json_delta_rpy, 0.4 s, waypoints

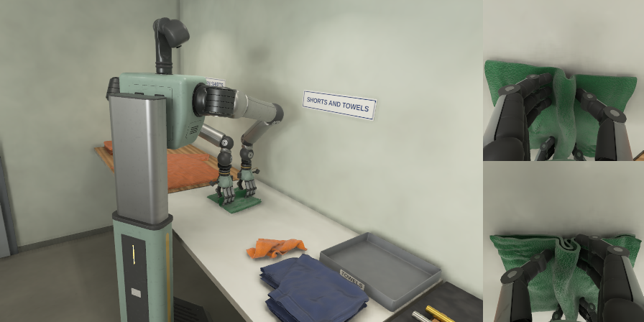R 531 -190 22, -1 -2 -100, -46 -89 2, 37, tips 0 -27 144, 23 28 146, 0 28 146, -23 27 146. L 386 -124 22, 0 -1 -100, 48 88 -1, 35, tips 0 27 144, 23 -26 146, 0 -26 146, -23 -26 146. Base. Camera -1010 -755 722, 89 35 -30, 37 -93 5

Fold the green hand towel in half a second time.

{"right": {"position": {"x": -1.1, "y": -1.0, "z": -3.9}, "rotation": {"roll": 0.1, "pitch": 0.0, "yaw": 0.0}, "grip": 0.36, "thumb": {"thumb_x": 0.0, "thumb_y": -5.4, "thumb_z": 1.3}, "index": {"index_x": 0.0, "index_y": 2.0, "index_z": 0.9}, "middle": {"middle_x": 0.0, "middle_y": 1.2, "middle_z": 0.9}, "ring": {"ring_x": 0.0, "ring_y": 1.4, "ring_z": 0.8}}, "left": {"position": {"x": 0.2, "y": 1.1, "z": -3.8}, "rotation": {"roll": 0.3, "pitch": 0.0, "yaw": 0.0}, "grip": 0.36, "thumb": {"thumb_x": 0.0, "thumb_y": 4.9, "thumb_z": 1.4}, "index": {"index_x": 0.0, "index_y": -3.5, "index_z": 1.2}, "middle": {"middle_x": 0.0, "middle_y": -2.9, "middle_z": 1.1}, "ring": {"ring_x": 0.0, "ring_y": -3.2, "ring_z": 1.3}}, "base": {"forward": 0.0, "left": 0.1, "turn_left": 0.0}}
